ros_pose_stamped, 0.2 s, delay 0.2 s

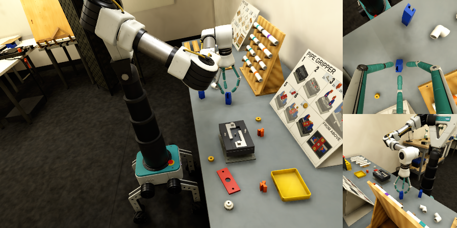R 481 -22 87, 0 0 -100, 87 50 0, 44, tips 0 -28 200, 24 14 199, -25 14 199. Base. Camera 251 -1018 740, -7 80 -59, 98 -6 -19
pose: {position: {x: 0.4809, y: -0.0224, z: 0.0870}, orientation: {x: -0.500, y: -0.866, z: 0.000, w: 0.000}}
gripper: {position: 0.0437}
thumb: {thumb_x: 0.0000, thumb_y: -0.0282, thumb_z: 0.1995}
index: {index_x: 0.0244, index_y: 0.0145, index_z: 0.1991}
middle: {middle_x: -0.0245, middle_y: 0.0140, middle_z: 0.1993}
base: {forward: 0.0000, left: 0.0000, turn_left: 0.000}

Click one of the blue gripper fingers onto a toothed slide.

pose: {position: {x: 0.4824, y: -0.0268, z: 0.0776}, orientation: {x: -0.500, y: -0.866, z: -0.001, w: 0.000}}
gripper: {position: 0.0444}
index: {index_x: 0.0244, index_y: 0.0146, index_z: 0.1991}
middle: {middle_x: -0.0247, middle_y: 0.0140, middle_z: 0.1992}
